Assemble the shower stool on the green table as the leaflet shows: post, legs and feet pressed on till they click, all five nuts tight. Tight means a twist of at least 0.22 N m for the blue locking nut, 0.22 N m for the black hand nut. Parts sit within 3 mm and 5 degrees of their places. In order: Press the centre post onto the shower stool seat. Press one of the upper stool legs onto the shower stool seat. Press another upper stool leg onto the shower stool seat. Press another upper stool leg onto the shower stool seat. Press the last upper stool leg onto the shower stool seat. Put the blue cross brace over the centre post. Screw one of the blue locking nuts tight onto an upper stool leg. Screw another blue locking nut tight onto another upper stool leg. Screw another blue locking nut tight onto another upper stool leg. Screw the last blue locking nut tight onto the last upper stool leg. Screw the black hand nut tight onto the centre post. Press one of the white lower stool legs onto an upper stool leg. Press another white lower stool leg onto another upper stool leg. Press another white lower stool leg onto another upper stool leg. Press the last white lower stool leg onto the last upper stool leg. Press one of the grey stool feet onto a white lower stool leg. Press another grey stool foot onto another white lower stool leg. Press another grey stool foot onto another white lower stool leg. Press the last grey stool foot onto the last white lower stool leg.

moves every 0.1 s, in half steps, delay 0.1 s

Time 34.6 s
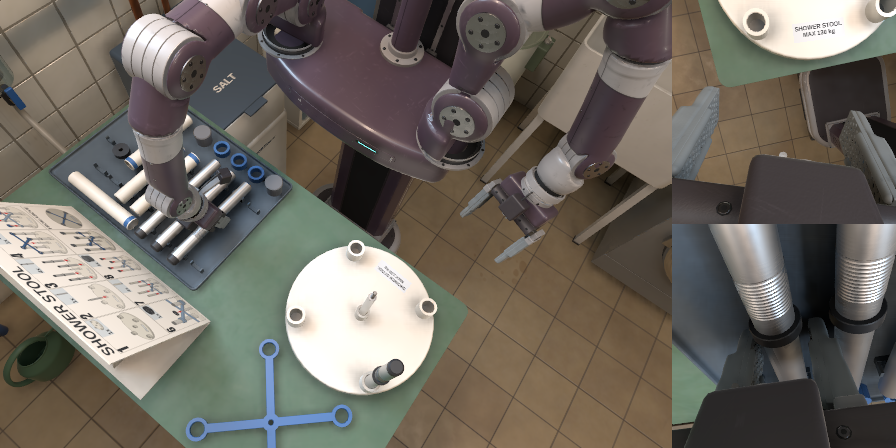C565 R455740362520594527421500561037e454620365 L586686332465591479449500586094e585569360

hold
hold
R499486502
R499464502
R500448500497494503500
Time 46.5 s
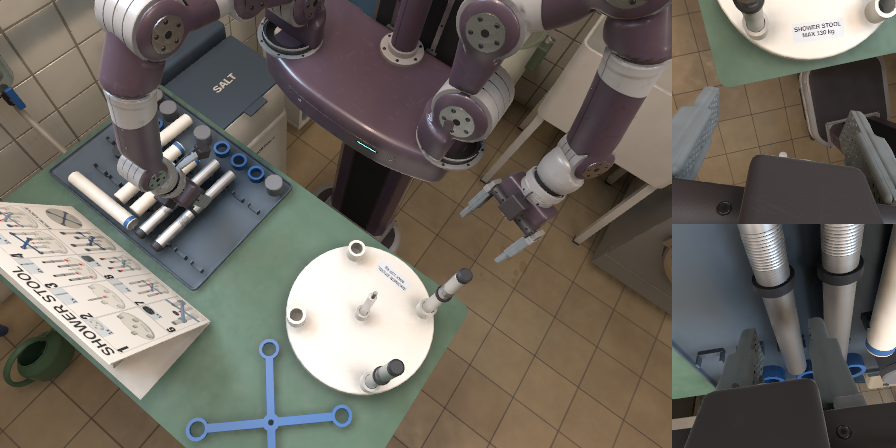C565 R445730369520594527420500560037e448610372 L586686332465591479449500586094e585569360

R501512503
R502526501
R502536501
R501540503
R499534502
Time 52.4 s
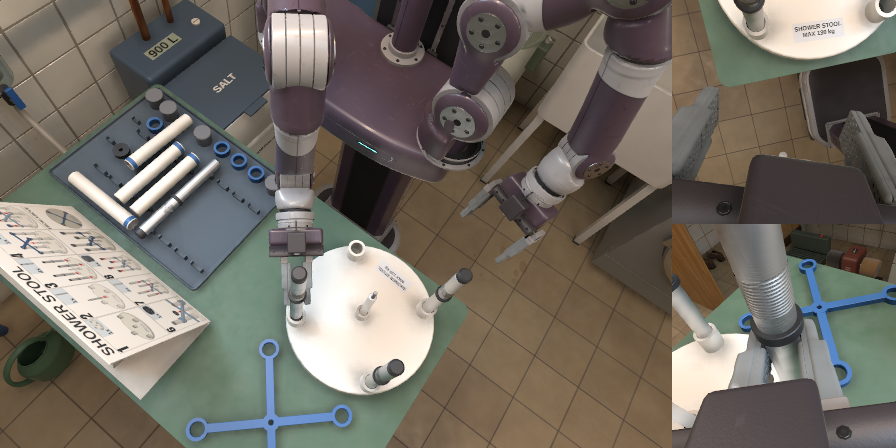C565 R502698301506534406400500494024e498610361 L586686332465591479449500586094e585569360

R501520503
R501524503
R499530502
R499542502
R499540502
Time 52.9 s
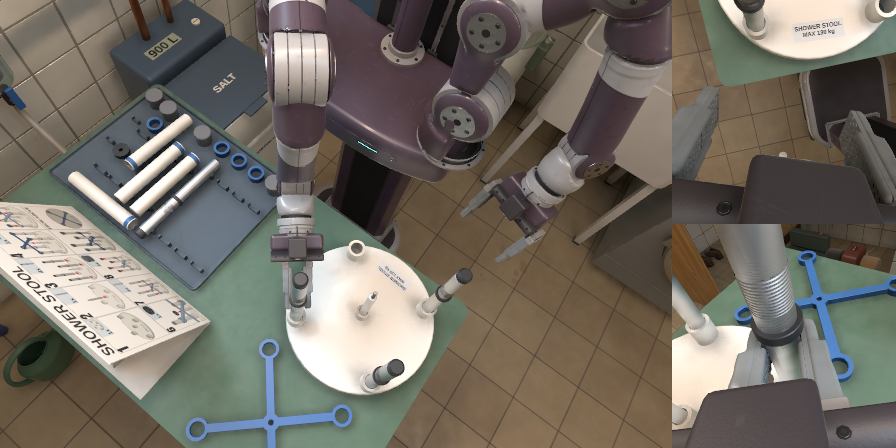C565 R502705301506534406400500494024e498616359 L586686332465591479449500586094e585569360

R500530504502500501500
R500522504504500500500
R498522504506500501500
R498526504
R498524504
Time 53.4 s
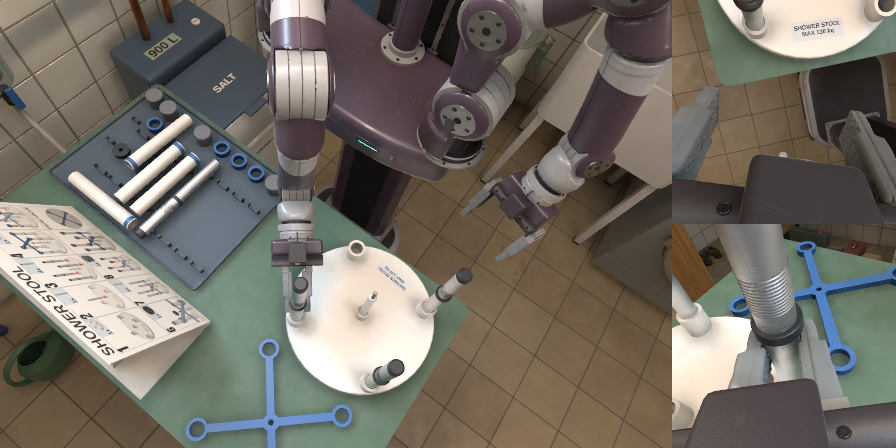C565 R502710301506533406400499494024e499622358 L586686333465591479449500586094e585569360

hold
R498522504509500500500
hold
hold
R498510504504500500500
R498502504500500500500
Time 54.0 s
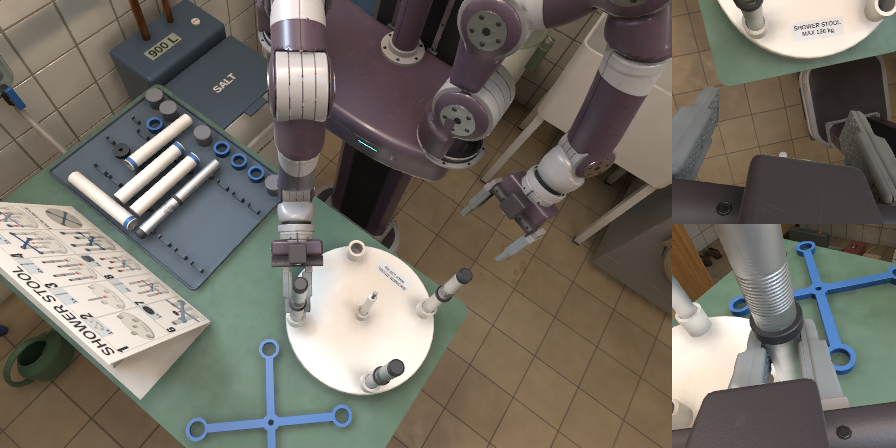C565 R502711301505533406400499494024e499623358 L586686333465591479449500586094e585569360

R499494502
R499488502
hold
hold
R498492504
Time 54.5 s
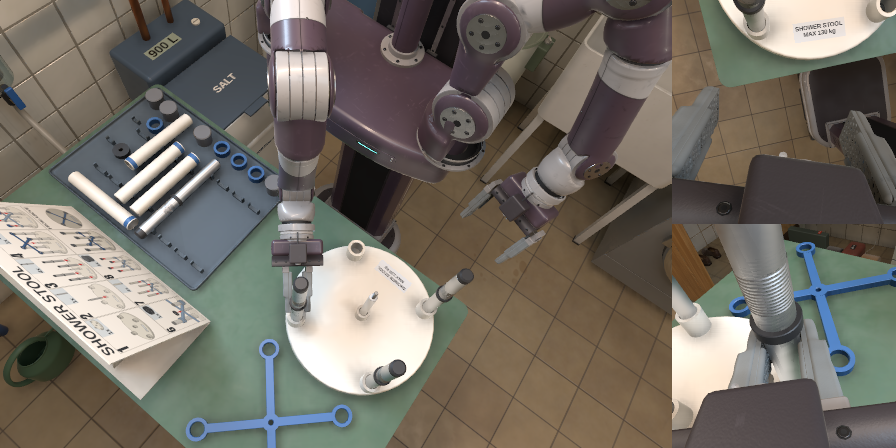C565 R502710301505534406400499494024e499622358 L586686332465591479449500586094e585569360

hold
hold
hold
R498502504
R498508504
R500506504
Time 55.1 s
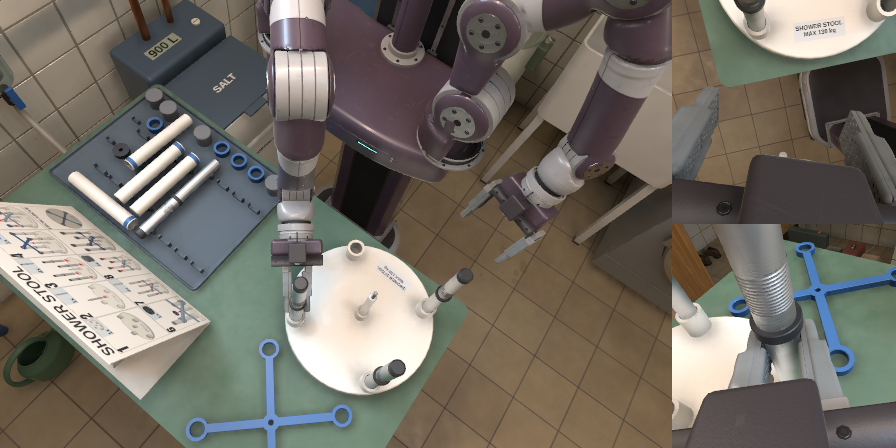C565 R502710301505533406400499494024e499622358 L586686332465591479449500586094e585569360

hold
hold
R501500503502500501513
hold
hold
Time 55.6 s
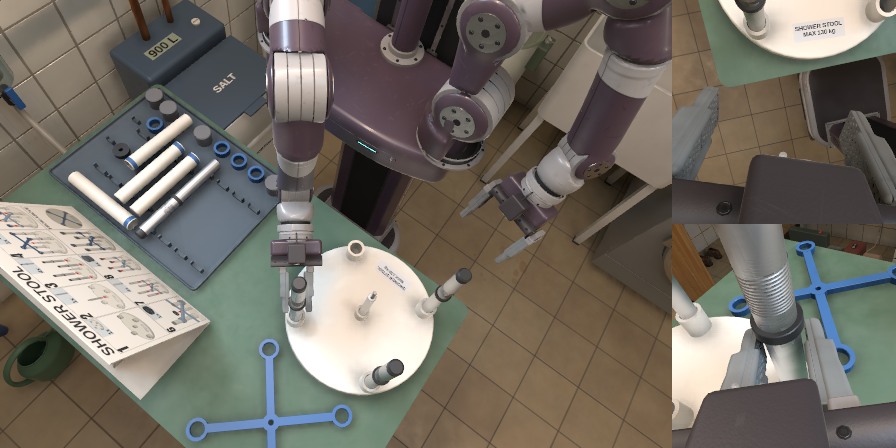C565 R502711301505534406400500494037e498623358 L586686332465591479449500586094e585569360

R500500504500500500500
R497498516
R496494538
R494494552503500499500
R493496556510502498500
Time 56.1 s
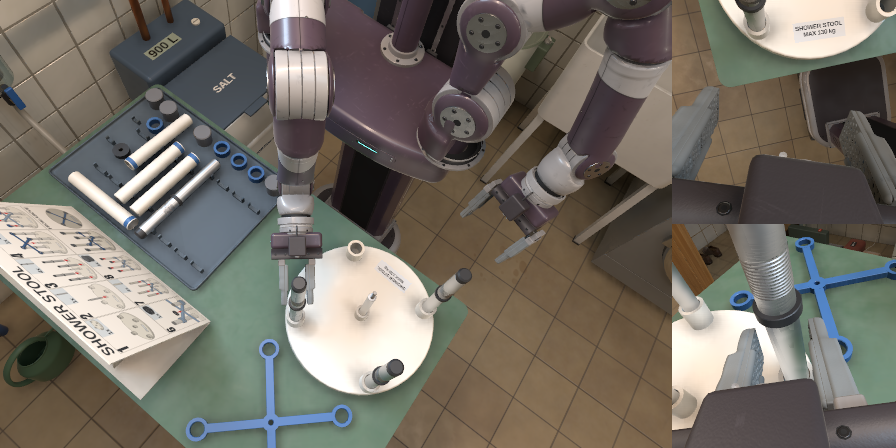C565 R502710306505534406400500494037e499622358 L586686332465591479449500586094e585569360

R487502555519504495500
R478510556528506495500
R466518557535508496500
R456524555537510495500
R450530554538510493500
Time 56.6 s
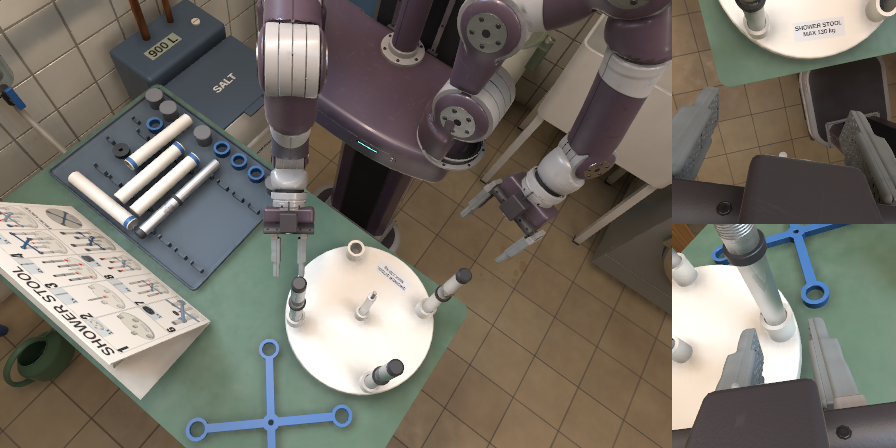C565 R496713320503554416400504499037e495614361 L586686332465591479449500586094e585569360

R443534556537510495500
R438534556537510495500
R434536556537512495500
R431536557537512496500
R430534559537512496500
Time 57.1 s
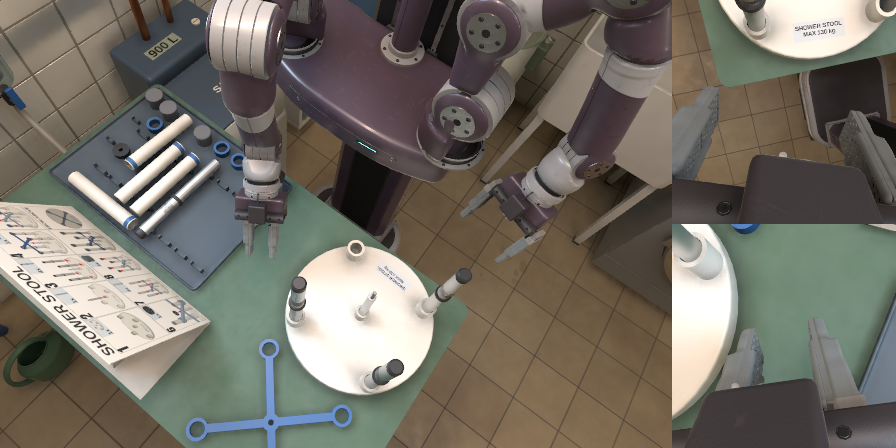C565 R481722334499578438401508511037e481608364 L586686332465591479449500586094e585569360

R432532560537512495500
R432528560537512495500
R432522560537514496500
R435516559537514496500
R435510559537514496500
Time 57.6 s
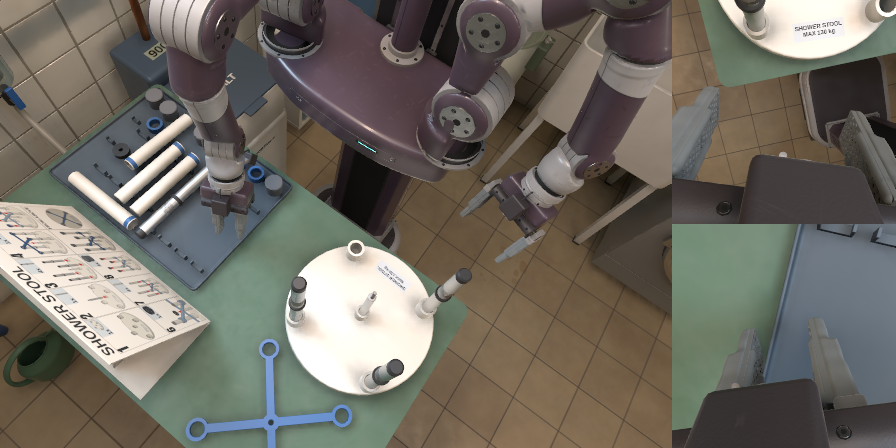C565 R465729348498593463403507523037e465606368 L586686332465591479449500586094e585569360

R437504559537514496500
R437498558536516498500
R436494555536516498500
R438492556536518498500
R439490554536520498500
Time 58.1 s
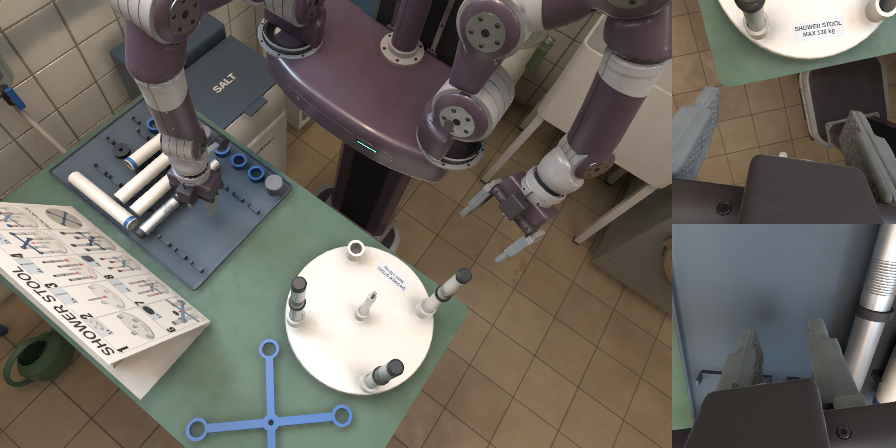C565 R449730363499600494407501536037e454604373 L586686332465591479449500586094e585569360

R446488548533520495500
R456492544530522491500
R472498534525522487500
R484502521521520483500
R494504513514516482500
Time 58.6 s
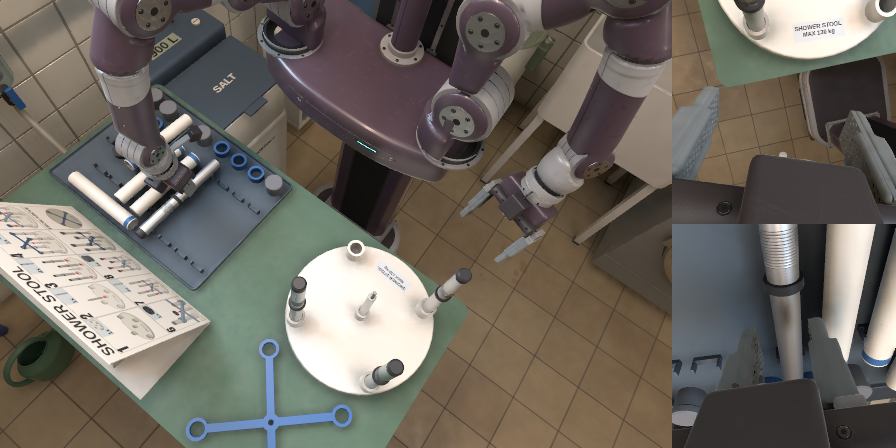C565 R436729375510597522416496554037e445606377 L586686332465591479449500586094e585569360

R501504507510512487500
R504502502505506493500
R504502502502502496500
hold
hold
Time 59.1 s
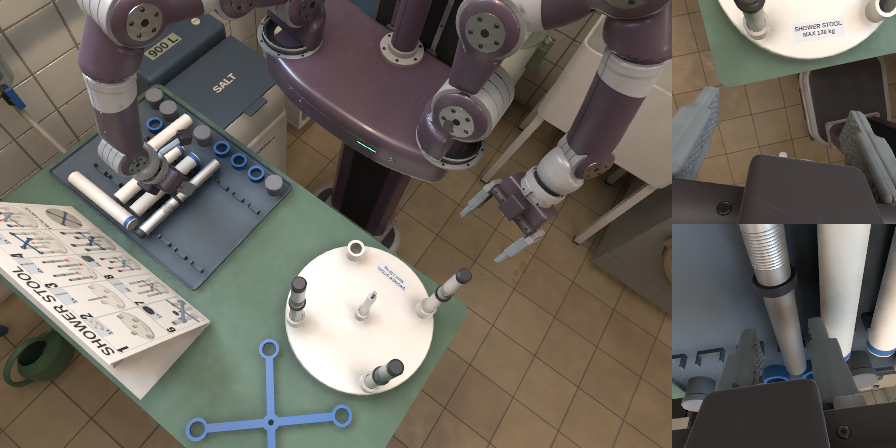C565 R436730377520594527420500560037e441611377 L586686332465591479449500586094e585569360

hold
hold
hold
R502498501
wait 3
R501512503
R499526502500502500500
R499536502
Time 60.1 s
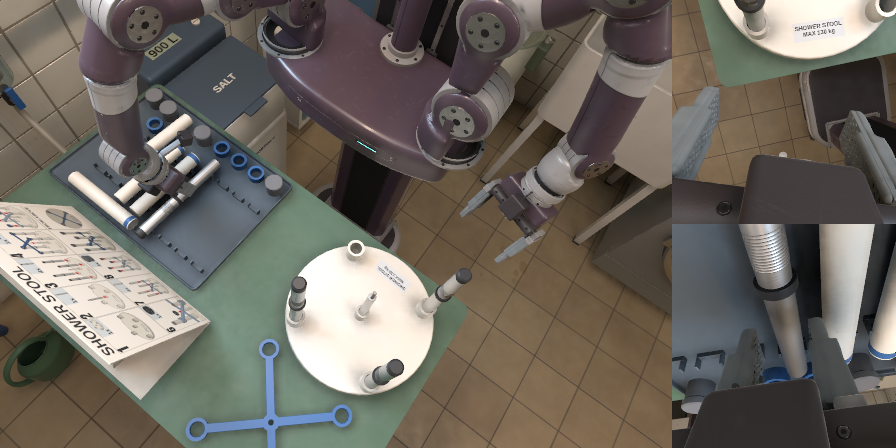C565 R436731376520594527420500560037e441611377 L586686332465591479449500586094e585569360

R501540503
R502534501
R500524500
hold
R501502503
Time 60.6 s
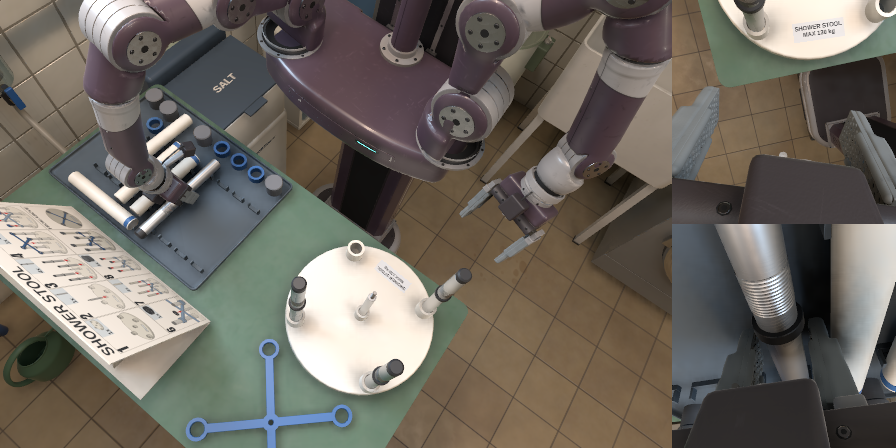C565 R436740376521594527420500561037e439620376 L586686332465591479449500586094e585569360

hold
hold
R500498500499500502463
hold
R501498503500500500500
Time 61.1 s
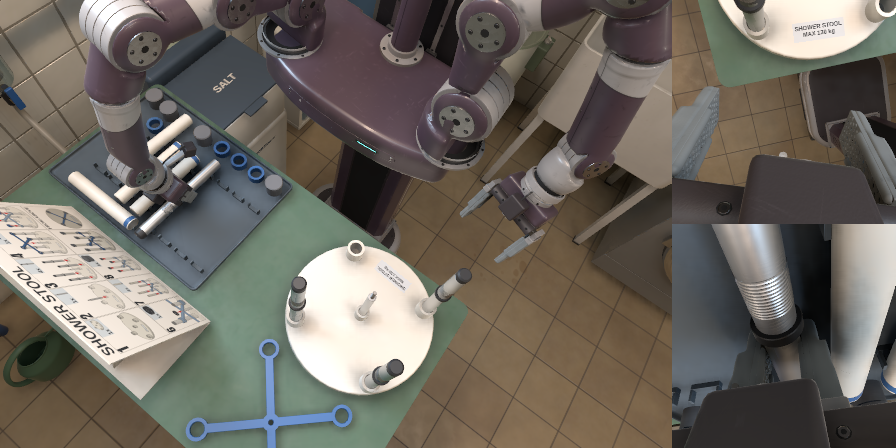C565 R436740376520594527420500561024e439620375 L586686332465591479449500586094e585569360

R501498503
R501496503
R502476501
R500456500499498502500
R500448500496492505500
R503452499493482510500
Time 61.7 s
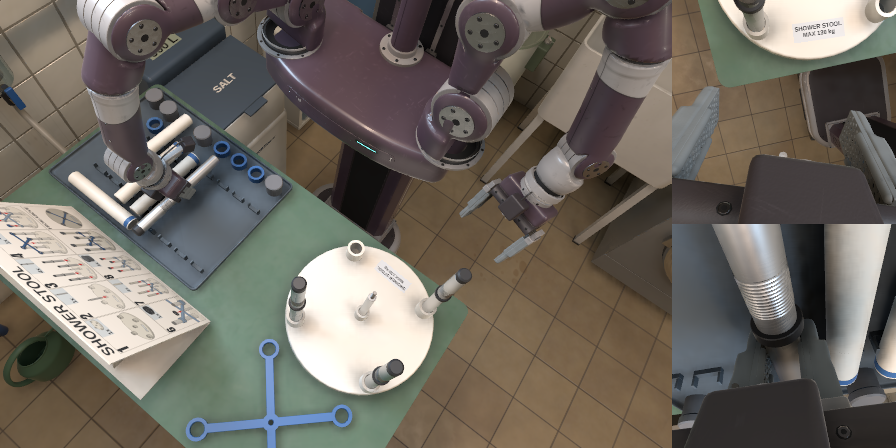C565 R436736376519594527420499560024e440616376 L586686332465591479449500586094e585569360

R514456493487470514500
R529458484480462515500
R549460473473460512500
R567464468468460508500
R582468464466460503500
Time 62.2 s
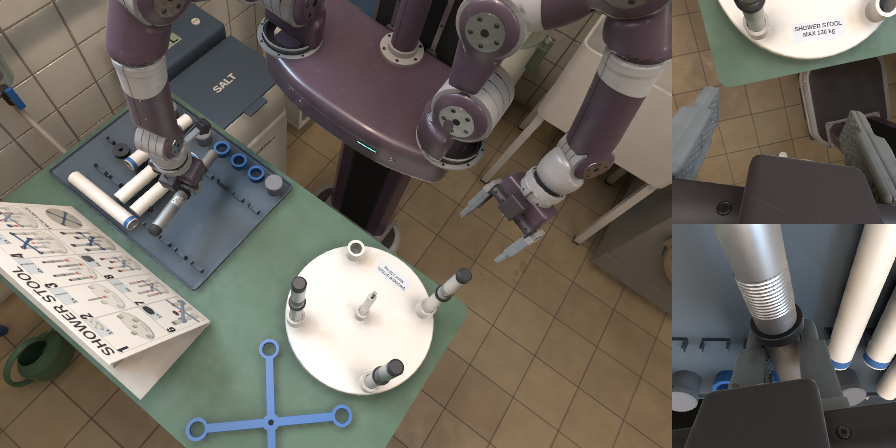C565 R443724372501599512406497533024e451600377 L586686332465591479449500586094e585569360

R589470463465462500500
R593472462464464497500
R599474465462464496500
R597474464464466493500
R593472462465466491500
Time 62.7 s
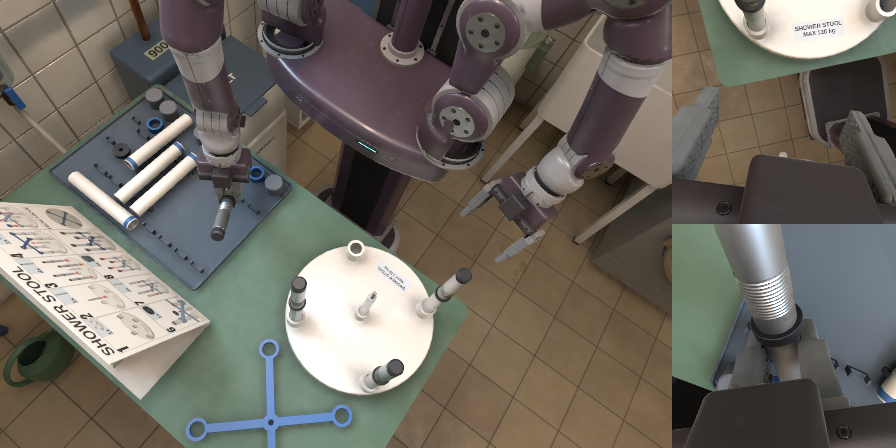C565 R465716362500599483400501503024e466590375 L586686332465591479449500586094e585569360

R591470462465466489500e544492504 Le501500498
R591468462466468487500
R590466463467468485500
R586466464468468484500
R584468467469468480500
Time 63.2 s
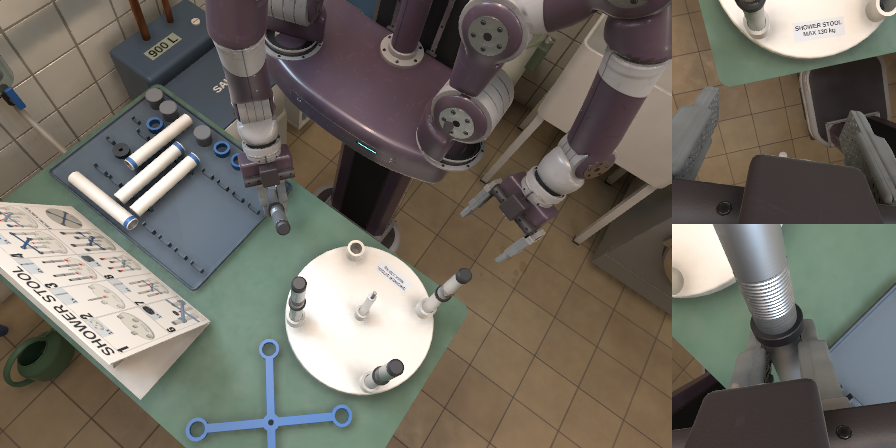C565 R489708352517589457404505472024e479588375 L586686332465591479449500586094e585569360

R583468471472468479500
R582470473474470480500
R579470474474470480500
R578472477472470479500
R577474479472470479500
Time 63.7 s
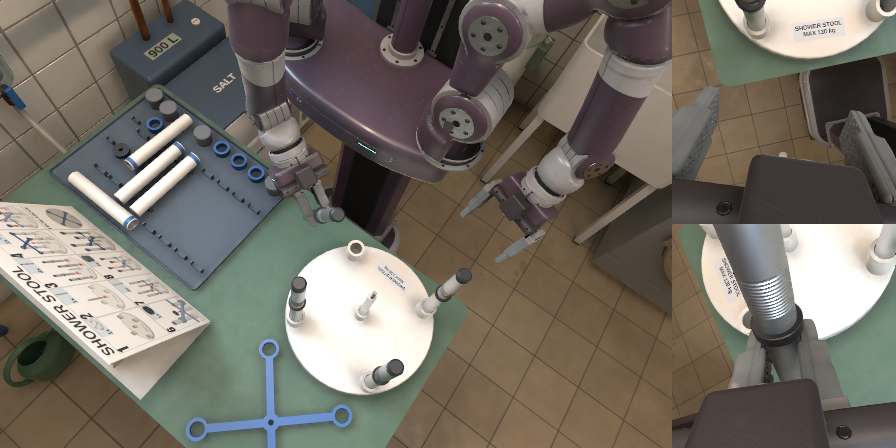C565 R512700344544571446417510445024e485590373 L586686332465591479449500586094e585569360

R572478481472472479500
R566484483471472481500
R559496489471474481500
R548508495471478483500
R530518500475486487500
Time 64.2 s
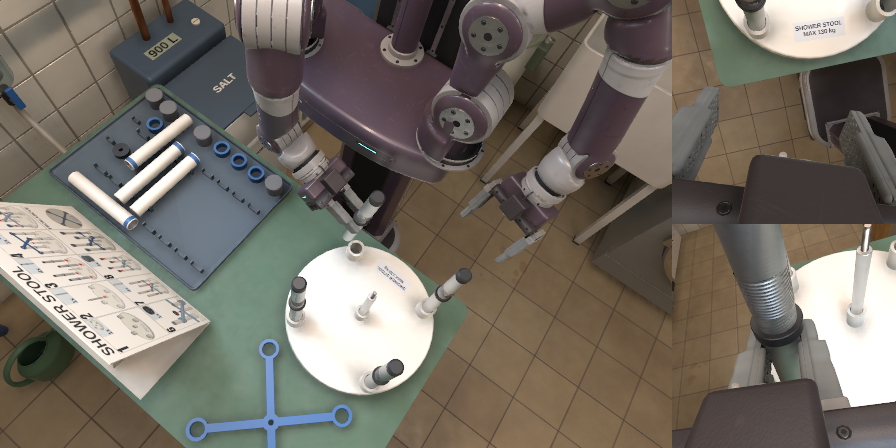C565 R533695339571545446437505422024e490599366 L586686332465591479449500586094e585569360

R516520503483492490500
R505514504490496493500
hold
R497500501
hold
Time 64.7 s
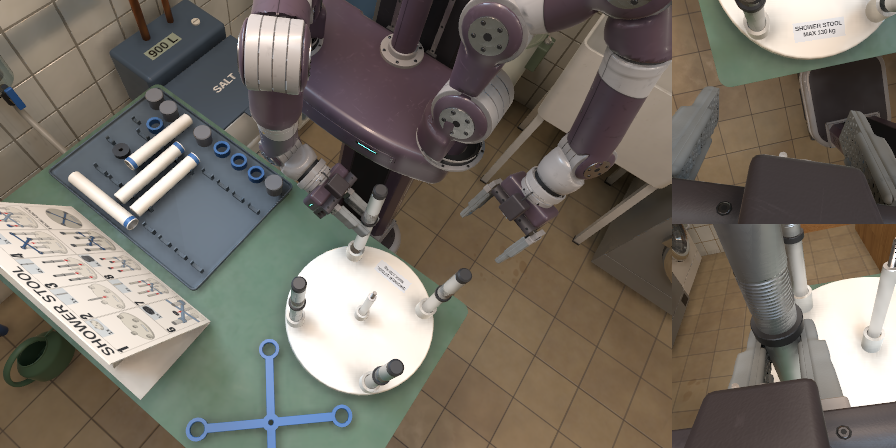C565 R536698340577534446442500418024e490611360 L586686332465591479449500586094e585569360

hold
hold
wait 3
R496506500 Le513492490
R491512500
R493518501
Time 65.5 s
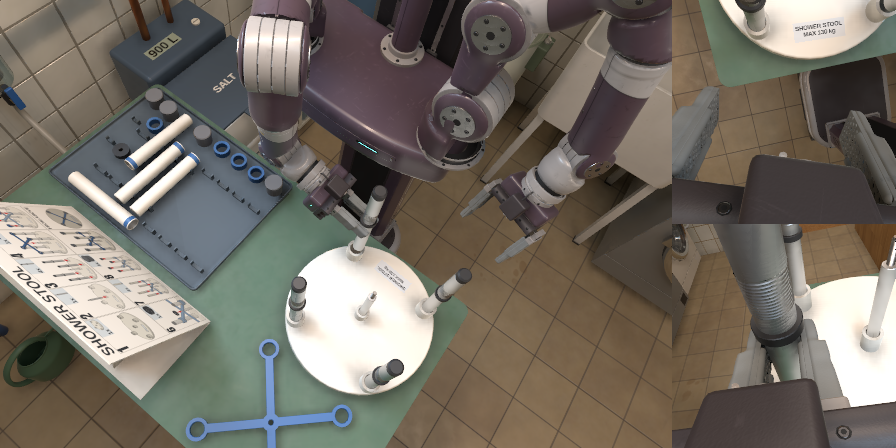C565 R536699339577534446442500418024e490612360 L586686332465591479449500586094e586569359

R497522503
R498526504
R498532504
R499532502
R499530502499500502500
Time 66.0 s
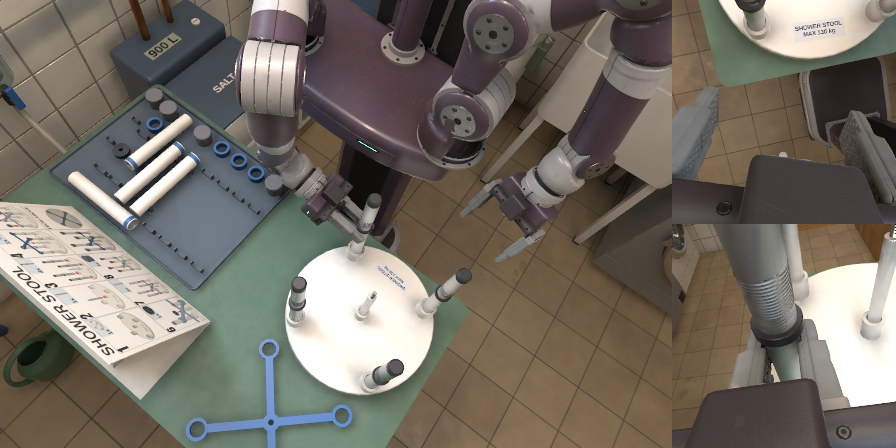C565 R535707339577534446442500418024e489619358 L586686332465591479449500586094e587569359

R499524502501500503500
R498518504
R497518503503502503500
R497524503504502506500
hold
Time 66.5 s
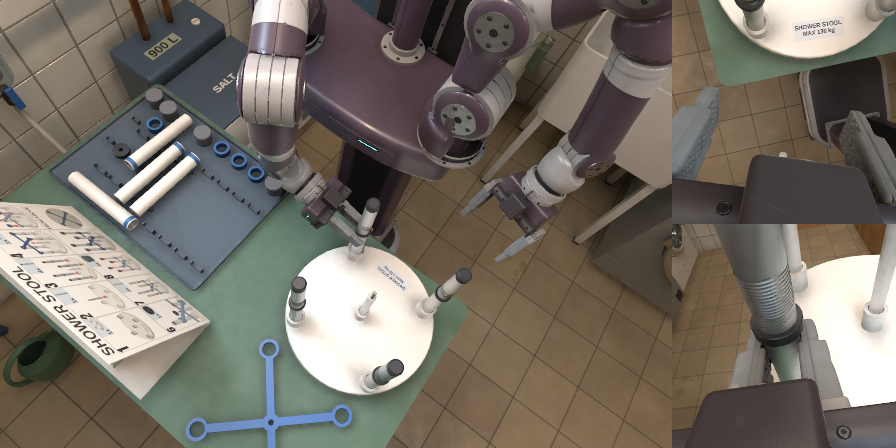C565 R535711339577534445442499419025e489624356 L586686333465591479449500586094e587568359

R499518502
hold
hold
R499508502502500501500
R499500502501500498500
